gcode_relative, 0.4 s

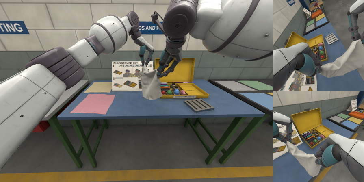R 724 -124 1157, 29 37 -88, 55 -82 -16, 0, tips 18 52 153, 30 64 155, 6 61 153. L 906 -55 1158, -4 10 -99, -28 95 11, 0, tips 20 -52 153, 34 -61 155, 7 -61 155. Base. Camera 257 0 1301, 88 0 -48, 0 -100 0

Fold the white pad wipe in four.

T1 G91 G1 X12.3 Y-2.4 Z10.9 A-0.9 B-1.9 C9.8 S0.3
T2 G91 G1 X-7.5 Y44.4 Z11.4 A-2.6 B0.3 C11.4 S0.0
